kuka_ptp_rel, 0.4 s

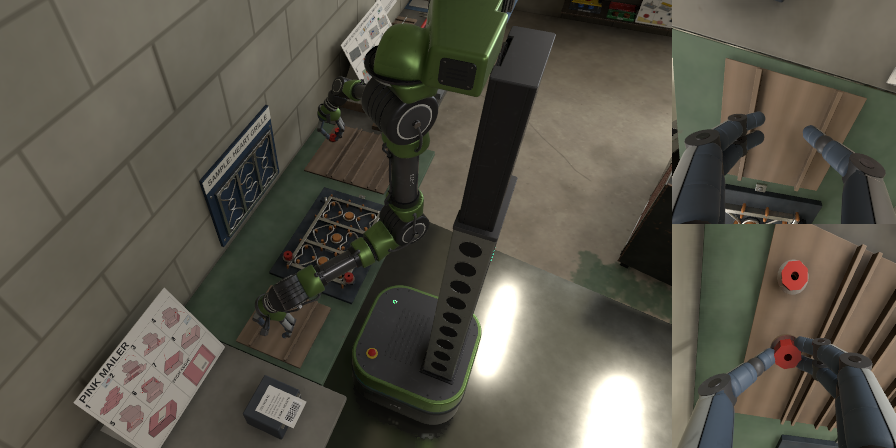R joints 26 19 52 36 -51 113, 557 -409 862, -5 -2 -100, -92 -39 6, 18, tips 0 -16 145, 12 20 147, -12 19 146. L joints 51 -12 91 33 -52 125, 334 458 879, 0 0 -100, 99 17 0, 41, tips 0 30 145, 12 -29 147, -12 -29 147. Torso joints 833. Base. Camera -174 1029 2211, 29 -58 -76, -91 -42 -4

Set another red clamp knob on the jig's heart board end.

R: PTP_REL {A1 -3.57, A2 -15.90, A3 21.52, A4 0.41, A5 -9.78, A6 -5.37}
R: GRIP(2.8)
R: SET_thumb({thumb_x 0.0, thumb_y 6.4, thumb_z -5.1})
R: SET_index({index_x 0.0, index_y -5.3, index_z -3.0})
R: SET_middle({middle_x 0.0, middle_y -6.1, middle_z -4.0})
L: GRIP(41.5)
